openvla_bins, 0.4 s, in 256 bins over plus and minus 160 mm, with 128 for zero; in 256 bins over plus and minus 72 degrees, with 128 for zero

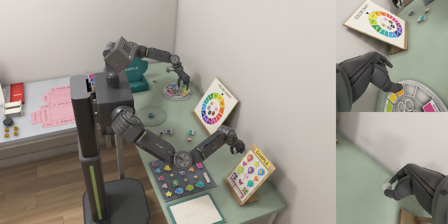R 375 222 1647, -5 77 63, 96 -13 24, 9, tips 14 23 104, 13 52 105, 5 38 53, -8 36 47, -19 35 43. L 104 -169 2042, -5 77 64, -82 -40 41, 34, tips 13 -7 104, 13 -71 105, 6 -36 62, -8 -34 55, -18 -33 50. Base. Camera 1265, 5 -77 -64

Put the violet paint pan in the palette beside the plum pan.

128 128 128 128 128 128 0 128 128 128 128 128 128 128 128 128 128 128 128 128 128 128 111 164 85 125 165 159 108 128 128 128 128 128 128 128 128 128 128 128 128 128 128 128 128 128 128
